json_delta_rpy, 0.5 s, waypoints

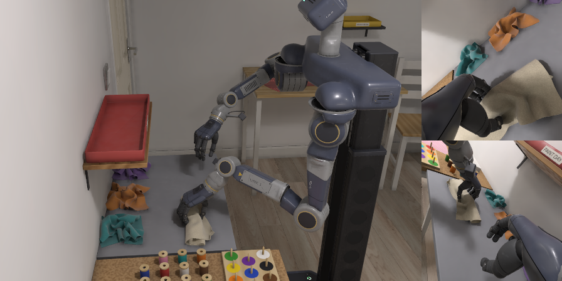R 390 -229 122, 12 13 -98, 69 70 17, 40, tips 14 19 124, 24 74 125, 6 74 125, -10 40 66, -22 39 60. L 456 25 18, 3 0 -100, -100 0 -3, 38, tips 16 -21 124, 21 -75 125, 4 -73 125, -12 -71 122, -28 -72 109. Base. Camera 508 1289 942, -8 -89 -44, -100 9 0

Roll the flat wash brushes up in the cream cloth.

{"right": {"grip": 0.42, "thumb": {"thumb_x": 0.1, "thumb_y": -0.2, "thumb_z": 0.0}, "index": {"index_x": 0.0, "index_y": 0.1, "index_z": 0.0}, "middle": {"middle_x": 0.0, "middle_y": 0.1, "middle_z": 0.0}, "ring": {"ring_x": 0.0, "ring_y": -0.1, "ring_z": 0.0}, "little": {"little_x": 0.4, "little_y": -0.1, "little_z": -0.7}}, "left": {"position": {"x": 0.2, "y": 0.3, "z": 5.8}, "grip": 0.23, "thumb": {"thumb_x": 0.0, "thumb_y": -12.1, "thumb_z": -2.1}, "index": {"index_x": 0.0, "index_y": 6.4, "index_z": -0.9}, "middle": {"middle_x": 0.1, "middle_y": 3.8, "middle_z": -1.0}, "ring": {"ring_x": 0.1, "ring_y": 2.9, "ring_z": -0.4}, "little": {"little_x": 1.0, "little_y": 1.0, "little_z": 0.0}}}
